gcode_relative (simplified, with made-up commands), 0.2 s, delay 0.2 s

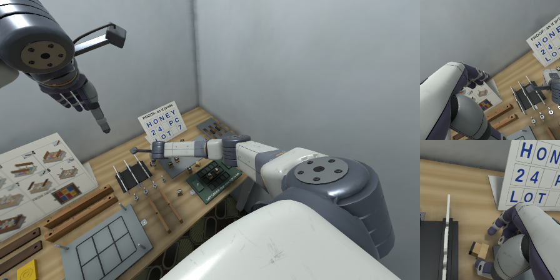R 690 -151 893, 14 28 -95, 89 -46 0, 27, tips 15 18 124, 15 76 125, 6 44 74, -10 40 66, -21 39 60. L 519 -46 1350, 0 0 -100, -100 0 0, 96, tips 15 12 123, 21 -106 124, 4 -106 125, -13 -107 122, -28 -104 102. Camera 111 -51 1595, 51 -44 -74, -65 -76 0

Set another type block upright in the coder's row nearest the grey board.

T1 G91 G1 X0.3 Y0.0 Z-4.1 A-0.2 B0.2 C0.0 S26.0
T1 M100 (thumb) -0.3 2.8 -0.2
T1 M100 (index) -0.3 -2.6 -0.2
